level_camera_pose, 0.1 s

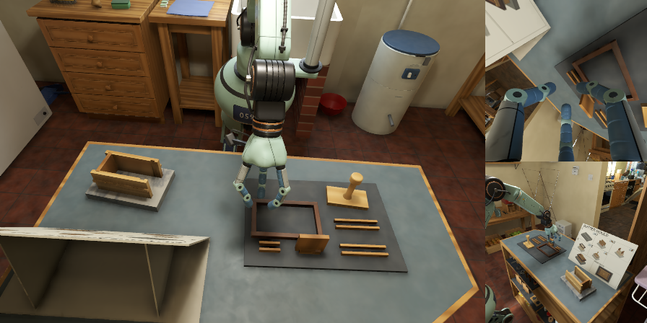R 57 516 368, -2 91 -42, 92 19 35, 38, tips 0 -27 147, 24 13 146, -23 14 147. Base. Camera 655, 3 73 68, 100 -3 0
R514629342498591458592519535038t500500500i500500500m500500500 B500500500

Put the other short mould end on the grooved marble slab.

R525629338499593462571527565038
